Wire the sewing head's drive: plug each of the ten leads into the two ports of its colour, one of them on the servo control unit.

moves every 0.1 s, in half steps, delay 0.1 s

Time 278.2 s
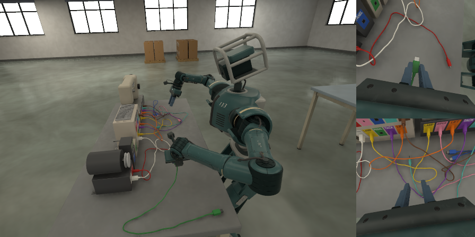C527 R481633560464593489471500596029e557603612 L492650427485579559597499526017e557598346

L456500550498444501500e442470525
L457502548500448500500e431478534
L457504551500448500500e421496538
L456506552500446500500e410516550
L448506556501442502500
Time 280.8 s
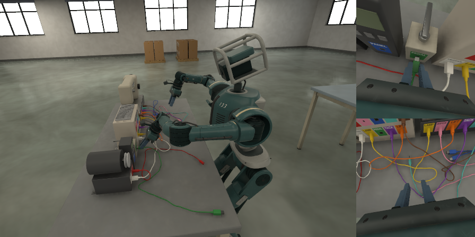C527 R481633560464593489471500596029e557604612 L441659470437577492487500599017e500601405

L486500499
L483500496
L478500496
L478500496
L471500494
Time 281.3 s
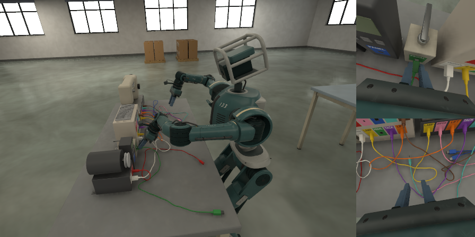C527 R482633560463592489471500596029e557604612 L439659470438578492488500599017e500601406

L468500494
L469500492
L478500496
L489500496
L502500499
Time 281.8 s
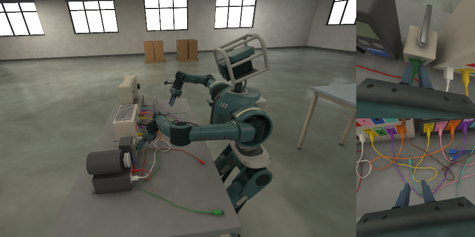C527 R482633560464592489471500596029e557604612 L438659470438578492488500599017e500601407

L504500499
hold
hold
L504500499500500500516
hold
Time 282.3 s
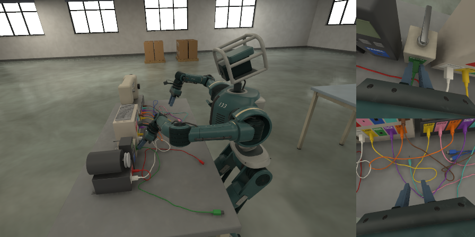C527 R481633560464593489471500596029e557604612 L438659470437577492488500599021e500601406

hold
hold
L500498500
L506492500
L514484498500502500500
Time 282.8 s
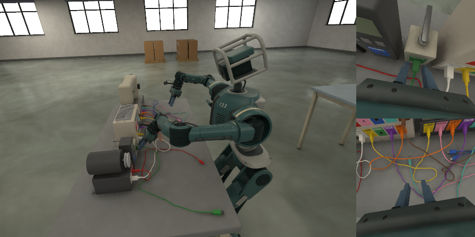C527 R481633560464593489471500596029e557604612 L439658470437577492488500599033e500601406

L533470489500512500500
L551460476500526500516e521464433
L559466461500544500500e537466400
L563478453500558500500
L561488451500566500500
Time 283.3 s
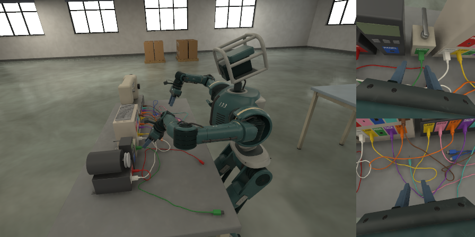C527 R481633560464593489471500596029e557604612 L451651463437577508513500599049e505595392

L557492453499570498500
L551496455499570498500
L548496458502568499500
L544498462502564499500
L539498466500560500500
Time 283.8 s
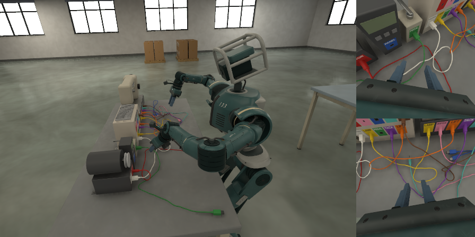C527 R481633560464593489471500596029e557604612 L467649450457577547574499568049e528595361

L538500467498560501500
L539500466500564500500e536540471
L542502463500568500500
L545502463500574500500
L549500462498578501500
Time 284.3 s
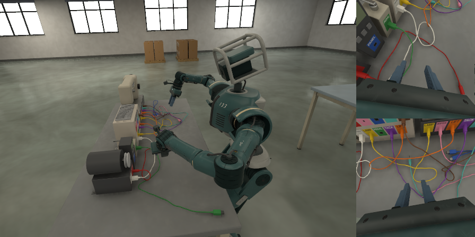C527 R481633560464593489471500596029e557604612 L477649441488577562598500520049e536602354

L549500459498580501500
L551500458500580500500
L551500458499580498500e475502514
L550502456497580500500e474496515
L548502455498580501500e476488518
